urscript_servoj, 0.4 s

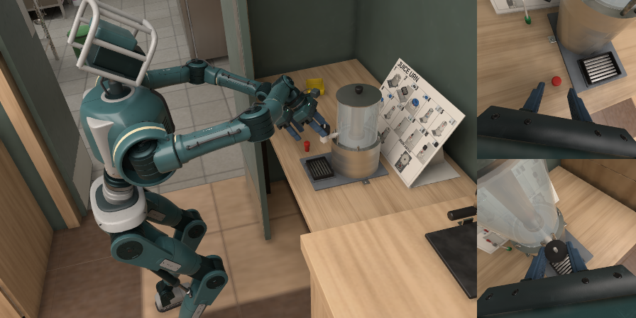R joints 98 13 -107 70 -119 85 101, 645 -139 188, 50 -43 -75, -64 -77 0, 38. L joints 77 20 -89 72 69 -50 18, 625 16 81, 44 -35 -83, -63 -78 0, 45. Torso joints 349. Base. Camera 23 -1208 1080, 21 75 -63, 93 -36 -12
servoj([1.7057, 0.2242, -1.8646, 1.2211, -2.0744, 1.4795, 1.7612]) # right
rq_move(167) # right
servoj([1.3371, 0.3437, -1.5543, 1.2604, 1.1979, -0.8746, 0.3181]) # left
rq_move(150) # left
set_torso([0.349])
set_base([0.000, 0.000, 0.0000])

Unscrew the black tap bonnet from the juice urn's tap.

servoj([1.7449, 0.5706, -1.8774, 1.5412, -2.0383, 0.9234, 1.0689]) # right
rq_move(255) # right
servoj([1.3383, 0.3449, -1.5536, 1.2618, 1.1991, -0.8759, 0.3179]) # left
set_torso([0.348])
set_base([0.000, 0.000, 0.0001])
